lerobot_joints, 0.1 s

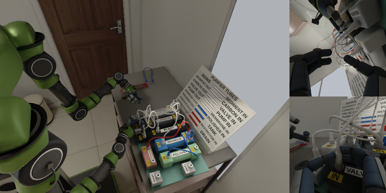R joints -35 -16 101 104 -22 -15, 497 64 932, 96 28 1, 28 -96 0, 4, tips 0 -10 128, 12 11 130, -12 13 130. L joints 24 6 99 60 -89 -127, 514 169 990, 2 -100 -5, 71 5 -70, 26, tips 0 22 130, 12 -21 131, -12 -21 130. Torso joints 627. Base. Camera 250 -514 1757, 30 65 -70, 91 -41 1
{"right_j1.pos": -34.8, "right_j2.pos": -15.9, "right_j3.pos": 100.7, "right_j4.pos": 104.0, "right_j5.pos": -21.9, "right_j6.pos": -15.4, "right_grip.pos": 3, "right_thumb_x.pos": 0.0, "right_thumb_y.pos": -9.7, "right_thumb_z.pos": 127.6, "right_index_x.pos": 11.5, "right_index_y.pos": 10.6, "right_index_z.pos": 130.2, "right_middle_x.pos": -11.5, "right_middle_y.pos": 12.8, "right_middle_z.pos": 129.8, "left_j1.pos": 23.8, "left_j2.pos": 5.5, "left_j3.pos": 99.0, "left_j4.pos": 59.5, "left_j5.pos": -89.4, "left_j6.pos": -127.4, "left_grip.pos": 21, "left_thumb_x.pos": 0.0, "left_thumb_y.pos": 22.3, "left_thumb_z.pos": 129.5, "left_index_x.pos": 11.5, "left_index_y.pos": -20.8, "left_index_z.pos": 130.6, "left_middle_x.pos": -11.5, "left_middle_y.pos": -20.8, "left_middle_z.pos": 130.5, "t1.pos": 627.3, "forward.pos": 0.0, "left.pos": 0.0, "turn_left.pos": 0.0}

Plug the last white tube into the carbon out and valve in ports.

{"right_j1.pos": -34.4, "right_j2.pos": -16.1, "right_j3.pos": 98.3, "right_j4.pos": 109.2, "right_j5.pos": -23.0, "right_j6.pos": -20.5, "right_grip.pos": 0, "right_thumb_x.pos": 0.0, "right_thumb_y.pos": 12.5, "right_thumb_z.pos": 108.6, "right_index_x.pos": 11.5, "right_index_y.pos": -7.8, "right_index_z.pos": 117.3, "right_middle_x.pos": -11.5, "right_middle_y.pos": -8.6, "right_middle_z.pos": 117.4, "left_j1.pos": 23.7, "left_j2.pos": 5.7, "left_j3.pos": 99.0, "left_j4.pos": 59.5, "left_j5.pos": -89.4, "left_j6.pos": -127.2, "left_grip.pos": 21, "left_thumb_x.pos": 0.0, "left_thumb_y.pos": 22.4, "left_thumb_z.pos": 129.5, "left_index_x.pos": 11.5, "left_index_y.pos": -20.6, "left_index_z.pos": 130.5, "left_middle_x.pos": -11.5, "left_middle_y.pos": -20.8, "left_middle_z.pos": 130.4, "t1.pos": 626.2, "forward.pos": 0.1, "left.pos": -0.1, "turn_left.pos": 0.0}
